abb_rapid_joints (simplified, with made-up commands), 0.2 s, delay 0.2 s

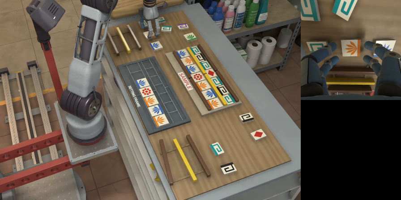R joints -39 22 97 0 61 126, 741 341 47, 0 0 -100, 4 -100 0, 60, tips 18 -38 147, 18 38 146, -18 38 147, -18 -38 146. Torso joints 245. Base. Camera 245 -946 1165, 23 60 -77, 93 -36 0
MoveAbsJ [-39.0,21.8,97.2,0.1,61.2,126.4], v10, fine, tool0;
g_MoveTo 59.5;
Set_thumb [18.4,-38.0,146.7];
Set_index [18.4,37.5,146.5];
Set_middle [-18.4,37.7,146.6];
Set_ring [-18.4,-37.7,146.4];
Set_torso [244.8];
Set_base [0.0,0.0,0.0];

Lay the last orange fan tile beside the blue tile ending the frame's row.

MoveAbsJ [-38.9,22.6,98.6,0.1,59.0,126.3], v60, fine, tool0;
g_MoveTo 59.9;
Set_thumb [18.4,-37.1,146.7];
Set_index [18.4,36.7,146.5];
Set_middle [-18.4,36.7,146.6];
Set_ring [-18.4,-36.8,146.4];
Set_base [0.0,0.1,0.0];
